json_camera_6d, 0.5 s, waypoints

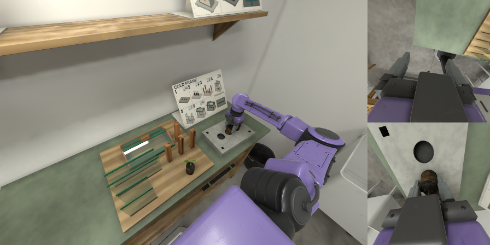R 289 35 816, 0 70 72, -53 -61 59, 44. L -563 259 173, 0 70 72, 80 -43 42, 94. Base. Head -37 46. Camera 685, 0 -70 -72
{"right": {"position": [0.289, 0.035, 0.816], "rotation": [-0.847, 0.382, -0.371, -0.532, -0.608, 0.589], "gripper": 0.044}, "left": {"position": [-0.563, 0.259, 0.173], "rotation": [-0.601, -0.574, 0.557, 0.800, -0.431, 0.418], "gripper": 0.094}, "base": [0.000, 0.000, 0.000], "head": [-0.644, 0.800]}

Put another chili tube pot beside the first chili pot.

{"right": {"position": [0.289, 0.045, 0.826], "rotation": [-0.847, 0.382, -0.371, -0.532, -0.609, 0.589], "gripper": 0.038}, "left": {"position": [-0.563, 0.259, 0.173], "rotation": [-0.601, -0.574, 0.557, 0.800, -0.431, 0.418], "gripper": 0.094}, "base": [0.000, 0.000, 0.000], "head": [-0.643, 0.800]}
